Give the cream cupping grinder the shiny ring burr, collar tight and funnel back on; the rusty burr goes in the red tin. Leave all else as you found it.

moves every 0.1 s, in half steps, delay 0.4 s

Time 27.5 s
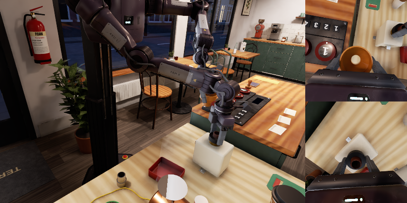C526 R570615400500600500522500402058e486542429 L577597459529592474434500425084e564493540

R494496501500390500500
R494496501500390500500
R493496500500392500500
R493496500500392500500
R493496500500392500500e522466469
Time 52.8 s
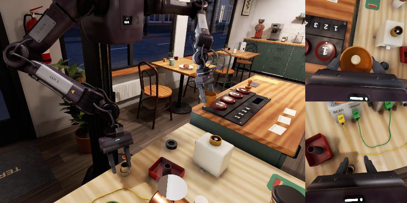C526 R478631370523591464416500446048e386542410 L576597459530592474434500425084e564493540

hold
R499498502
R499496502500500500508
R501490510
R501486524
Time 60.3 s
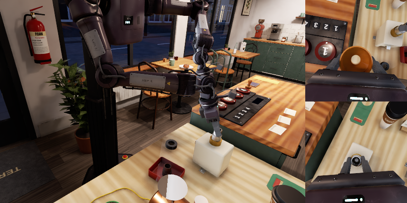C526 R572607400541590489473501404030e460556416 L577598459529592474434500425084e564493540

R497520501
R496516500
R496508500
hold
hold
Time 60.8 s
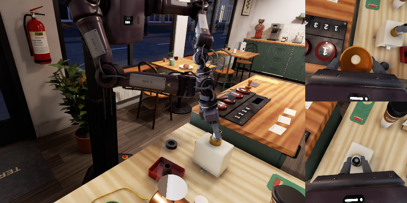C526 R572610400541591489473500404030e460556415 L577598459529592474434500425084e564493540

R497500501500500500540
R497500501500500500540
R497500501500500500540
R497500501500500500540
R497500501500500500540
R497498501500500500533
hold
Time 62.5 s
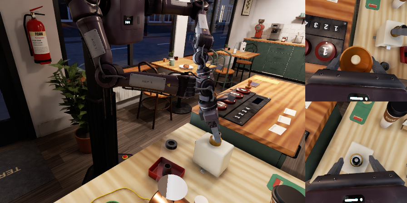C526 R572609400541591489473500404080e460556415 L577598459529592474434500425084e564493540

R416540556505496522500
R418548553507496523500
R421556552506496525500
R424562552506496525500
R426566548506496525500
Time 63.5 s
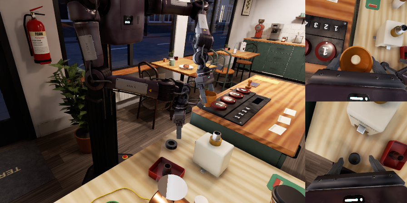C526 R535627425507600498479500402080e445564430 L577598459529592474434500425084e564493540

R497508501
hold
hold
hold
R498506499
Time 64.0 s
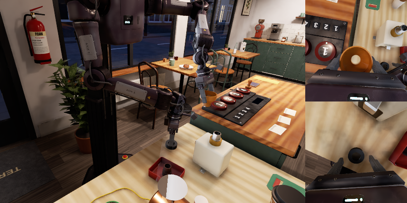C526 R530640429500600500480500402080e444564429 L577598459529592474434500425084e564493540

R498516499
R498528499
R498534499
R497528501
R497518501
R497508501
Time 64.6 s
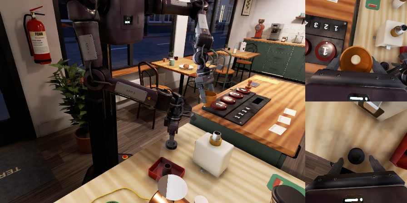C526 R530642429500600500481500402080e444564428 L577598459529592474434500425084e564493540

R497502501
hold
hold
R497498501500500500460
R497498501500500500460
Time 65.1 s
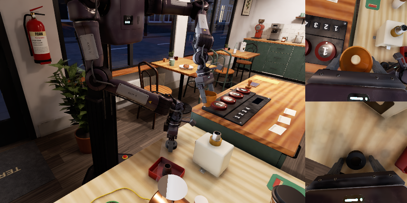C526 R530649429500600500481500402080e446563426 L577598459529592474434500425084e564493540

R497498501500500500460
hold
R498498499500500500460
R498498499500500500460
R500498500500500500490
R499498502500500500490
R497492501500500500490
R497478501
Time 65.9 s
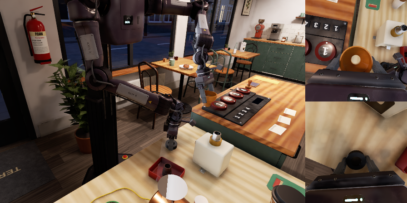C526 R530649429500600500481500402058e446563426 L577598459529592474434500425084e564493540

R502454497500496500500
R513428490500492500500
R526412481500490500500
R538410472500486500500
R550412465500484500500
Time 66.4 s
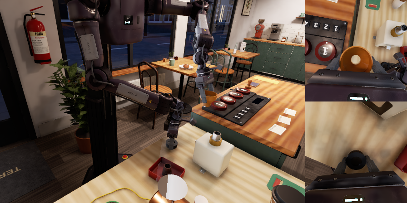C526 R530647429500600500481500402058e446563427 L577598459529592474434500425084e564493540

R557416460500484500500
R559422457500482500500
R563426454500482500500
R567430452500482500500
R571436450498484499500
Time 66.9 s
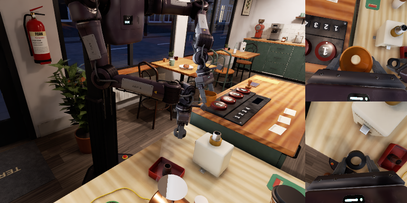C526 R539624422501600500492500400058e453562432 L577598459529592474434500425084e564493540

R571448450498486499500e586424436
R569464449500488500500e583408422
R554488458500490500500e561416434
R529516476
R509532489499498497500
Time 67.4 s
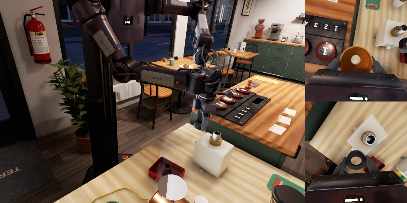C526 R558605410500600500509500400058e475551428 L577598459529592474434500425084e564493540

R499530497
R494520501e510482492
R494508501
hold
hold
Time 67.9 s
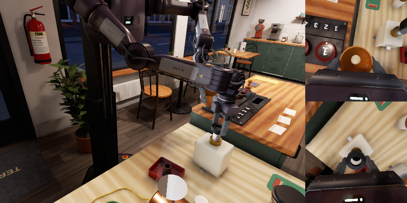C526 R571605400500600500517500401058e488535415 L577598459529592474434500425084e564493541

hold
hold
hold
hold
R493498500
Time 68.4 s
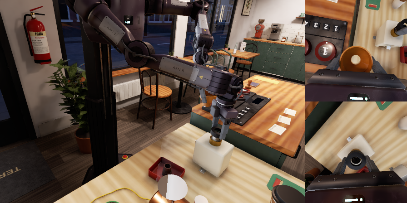C526 R571608400500600500517499401058e488534414 L577598459529592474434500425084e564493540

R492498502
hold
R494496501
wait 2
R496500500
R496504500
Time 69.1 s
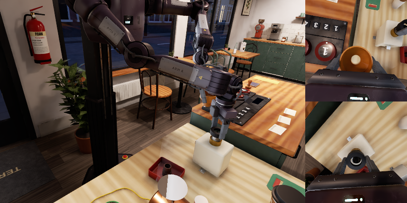C526 R571608400500600500517499401058e488534414 L577598459529592474434500425084e564493540

R494506501
R494506501
R494506501
hold
hold
R494498501
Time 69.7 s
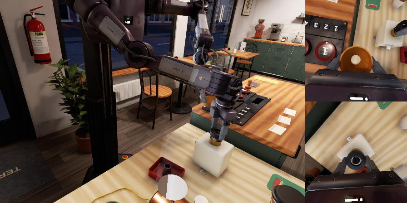C526 R571609400500600500517499401058e488534414 L577598459529592474434500425084e564493540

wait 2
R494506501
R494516501
R496514500
R496508500e515480498
R494504501e515478498
R494502501
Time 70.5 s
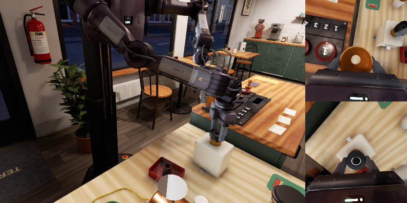C526 R570611400500600500517500401058e488534414 L577598459529592474434500425084e564493540

hold
hold
hold
R494500501500546500500
R494500501501592498500
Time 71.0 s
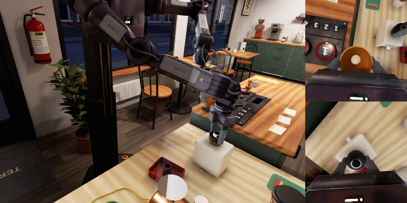C526 R571614400500600500517500401058e490532413 L577597459529592474434500425084e564492540

R494500501501608498500
R496500500501610498500
R496500500501610498500
R496500500501610498500e492522525
R496500500501610498500
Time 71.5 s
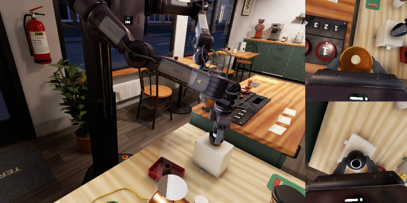C526 R571614400500600500473500404058e488534414 L577598459529592474434500425084e564493540

R496500500501610498500
R496498500501610498500
R496498500501610498500
R496498500499608497500
R496498500498608499500
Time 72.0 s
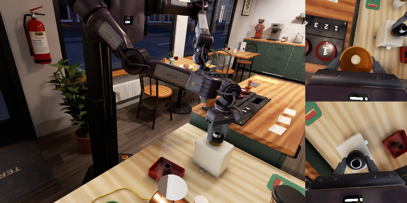C526 R571614400500600500403500475058e484541421 L577598459529592474434500425084e564493540

R494498501498608499500
R494498501498608499500
R494498501498608499500
R494498501498606499500
R494498501500608500500
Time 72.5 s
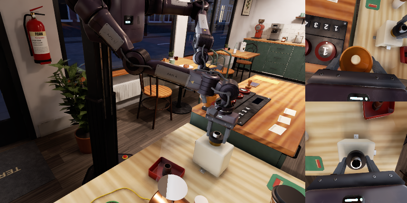C526 R571614400500600500431500572058e484543426 L577598459529592474434500425084e564493540

R494498501500608500500e521478504
R494498501500608500500e508492498
R494498501500608500500e507492497
R494498501500608500500e507490497
R494498501500608500500e505492496
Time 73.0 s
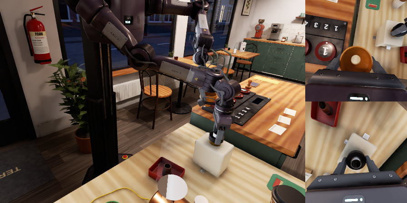C526 R571614400500600500528500596058e489539430 L577598459529592474434500425084e564493540

R494498501500608500500e507492497
R494498501500608500500e507492497
R494498501500608500500e505494496
R494496501500608500500e507492497
R494496501500608500500e507492497
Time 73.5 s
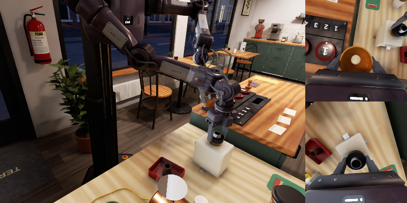C526 R571614400500600500597500525058e489539430 L577598459529592474434500425084e564493540

R496496502500608500500e505492496
R496496502500610500500e508490495
R496496502500610500500e509490496
R496496502500608500500e507492497
R496496502500600500500e508490498
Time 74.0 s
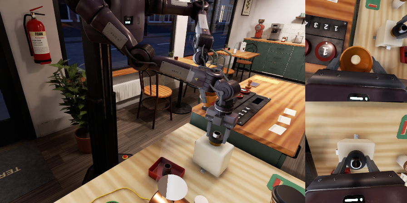C526 R571615400500600500571500429058e489539430 L577598459529592474434500425084e564493540

R496496502500562500500
R496496502500522500500
hold
hold
R496496502500498500515
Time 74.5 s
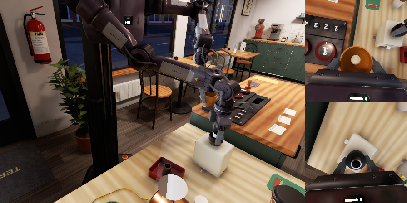C526 R571615400500600500482500402058e489540430 L577598459529592474434500425084e564493540

hold
hold
hold
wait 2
R495498497500476500500
R495498497500432500500
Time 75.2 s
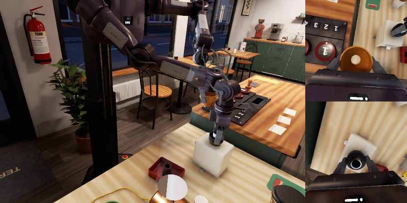C526 R571615401500600500477500403064e489539431 L577598459529592474434500425084e564493540

R494498499500402500500
R494496499501392498500
R494496499501392498500
R496498500500392500500
R496498500500392500500
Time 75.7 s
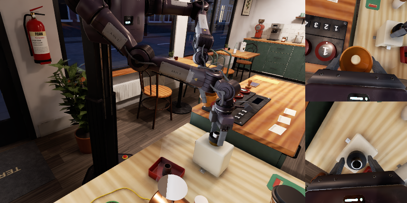C526 R571615401500600500512500401073e488540430 L577598459529592474434500425084e564493541

R497498501500392500500e501490472
R496498500500394500500
R496498500503394499500
R496498500503392499500
R497496501500392500500
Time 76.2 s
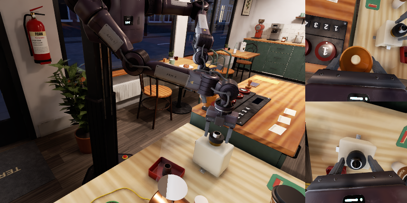C526 R571614401500600500592500461073e484544426 L577598459529592474434500425084e564493540

R496496502500392500500
R494496501500392500500e526458474
R496498500500394500500
R496498500500394500500
R494496501502394501500
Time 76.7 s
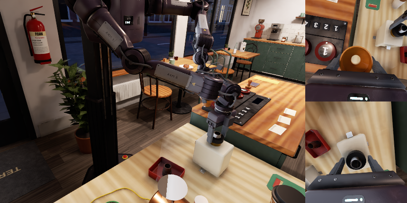C526 R571614400500600500580500560073e485541419 L577598459529592474434500425084e564493540

R494496501502392501500
R494496501500392500500
R493496503500392500500
R493496503500392500500e511484502
R494496501500394500500
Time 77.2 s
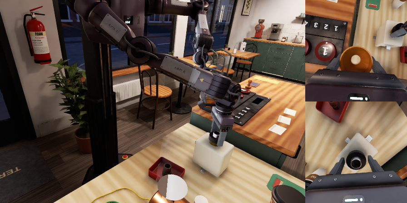C526 R571615400500600500489500599073e490531414 L577598459529592474434500425084e564493540

R493496500500392500500e505494503
R494494501501392498500e500500500
R492498502500392500500e500500500
R494496501498392499500
R493496503500392500500e503494502
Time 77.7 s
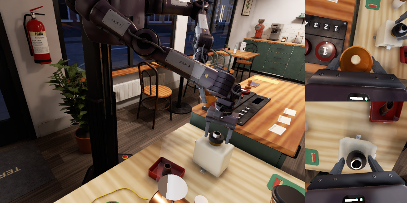C526 R571615400500600500409500540073e494525413 L577598459529592474434500425084e564493540

R494496501500392500500e501500503
R493498500500392500500
R493496500500392500500e504492500
R494494501501392498500
R492498502500392500500e502496501
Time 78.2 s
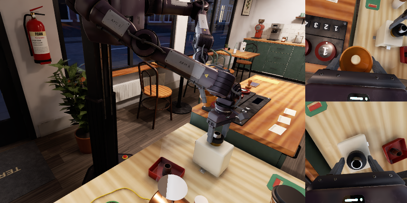C526 R571614400500600500419500442073e494526413 L577598459529592474434500425084e564493540

R494496501500416500500
R492498502500460500500
hold
hold
hold
